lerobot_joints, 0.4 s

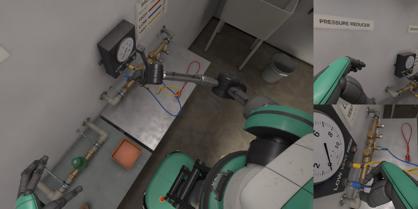R joints 45 38 -40 105 28 -97 149, 570 -207 293, 63 39 -67, -1 -86 -51, 8, tips 14 31 124, 16 64 126, 6 43 70, -10 41 61, -21 39 57. L joints 15 54 13 121 89 -59 26, 457 223 488, 21 -73 -65, -91 9 -40, 96, tips 15 12 123, 21 -106 124, 4 -106 125, -13 -107 122, -28 -104 102. Torso joints 407. Base. Camera 273 119 990, 17 -37 -91, -83 -55 7
{"right_j1.pos": 44.8, "right_j2.pos": 37.9, "right_j3.pos": -39.8, "right_j4.pos": 104.5, "right_j5.pos": 28.4, "right_j6.pos": -97.2, "right_j7.pos": 149.1, "right_grip.pos": 8, "right_thumb_x.pos": 14.2, "right_thumb_y.pos": 31.0, "right_thumb_z.pos": 124.3, "right_index_x.pos": 15.7, "right_index_y.pos": 64.4, "right_index_z.pos": 125.7, "right_middle_x.pos": 6.4, "right_middle_y.pos": 43.1, "right_middle_z.pos": 70.1, "right_ring_x.pos": -9.8, "right_ring_y.pos": 40.6, "right_ring_z.pos": 61.4, "right_little_x.pos": -21.5, "right_little_y.pos": 39.5, "right_little_z.pos": 57.0, "left_j1.pos": 14.6, "left_j2.pos": 53.7, "left_j3.pos": 13.4, "left_j4.pos": 121.0, "left_j5.pos": 89.3, "left_j6.pos": -59.5, "left_j7.pos": 26.0, "left_grip.pos": 100, "left_thumb_x.pos": 15.0, "left_thumb_y.pos": 12.0, "left_thumb_z.pos": 123.1, "left_index_x.pos": 21.1, "left_index_y.pos": -105.6, "left_index_z.pos": 124.2, "left_middle_x.pos": 4.0, "left_middle_y.pos": -106.2, "left_middle_z.pos": 125.3, "left_ring_x.pos": -12.6, "left_ring_y.pos": -106.9, "left_ring_z.pos": 121.5, "left_little_x.pos": -28.1, "left_little_y.pos": -104.4, "left_little_z.pos": 102.2, "t1.pos": 406.8, "forward.pos": 0.0, "left.pos": 0.0, "turn_left.pos": 0.0}

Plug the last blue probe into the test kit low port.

{"right_j1.pos": 44.8, "right_j2.pos": 37.8, "right_j3.pos": -39.8, "right_j4.pos": 104.3, "right_j5.pos": 28.4, "right_j6.pos": -97.1, "right_j7.pos": 149.0, "right_grip.pos": 1, "right_thumb_x.pos": 14.7, "right_thumb_y.pos": 35.5, "right_thumb_z.pos": 124.3, "right_index_x.pos": 15.6, "right_index_y.pos": 57.7, "right_index_z.pos": 125.8, "right_middle_x.pos": 6.4, "right_middle_y.pos": 43.9, "right_middle_z.pos": 73.9, "right_ring_x.pos": -9.7, "right_ring_y.pos": 40.3, "right_ring_z.pos": 65.9, "right_little_x.pos": -21.0, "right_little_y.pos": 39.3, "right_little_z.pos": 59.1, "left_j1.pos": 14.6, "left_j2.pos": 53.7, "left_j3.pos": 13.4, "left_j4.pos": 121.0, "left_j5.pos": 89.3, "left_j6.pos": -59.4, "left_j7.pos": 26.0, "left_grip.pos": 100, "left_thumb_x.pos": 15.0, "left_thumb_y.pos": 12.0, "left_thumb_z.pos": 123.1, "left_index_x.pos": 21.1, "left_index_y.pos": -105.6, "left_index_z.pos": 124.2, "left_middle_x.pos": 4.0, "left_middle_y.pos": -106.2, "left_middle_z.pos": 125.3, "left_ring_x.pos": -12.6, "left_ring_y.pos": -106.9, "left_ring_z.pos": 121.5, "left_little_x.pos": -28.1, "left_little_y.pos": -104.4, "left_little_z.pos": 102.2, "t1.pos": 406.8, "forward.pos": 0.2, "left.pos": 0.0, "turn_left.pos": 0.0}
